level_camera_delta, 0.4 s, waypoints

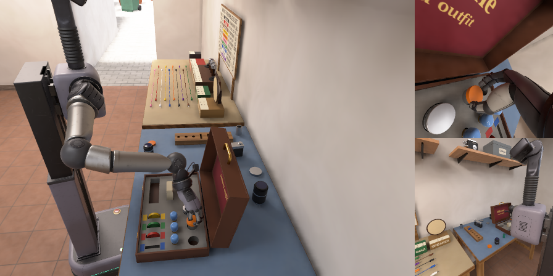R -21 726 593, -5 100 -2, 61 1 -80, 37, tips 12 14 105, 20 63 105, 5 64 106, -8 34 54. Base. Camera 803, 2 56 83, 100 -4 0

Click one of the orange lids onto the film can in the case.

R500496500500500500474t500515498i499487499m500486498r500500500 B500500500
